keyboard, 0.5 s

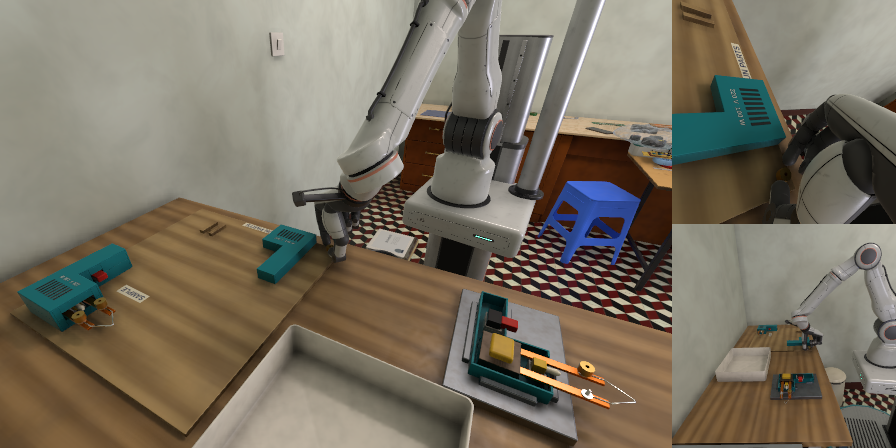R -9 427 592, -1 100 0, -31 0 95, 11, tips 25 44 155, 25 90 156, 9 62 105, -14 57 94, -30 56 84. Base. Camera 433, 0 51 86, 100 0 0

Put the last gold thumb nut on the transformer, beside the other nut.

> s2 x10 thumb -1 5 0 index 1 -9 0
